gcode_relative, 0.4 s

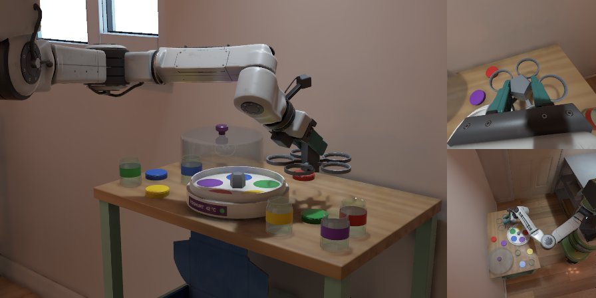R 940 -213 134, 78 -14 -61, -17 -98 0, 40. Camera -212 -854 469, 77 59 -25, 61 -79 0

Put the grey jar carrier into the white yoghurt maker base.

G91 G1 X-53.7 Y68.5 Z19.7 A-0.2 B-0.1 C-6.6 S29.0
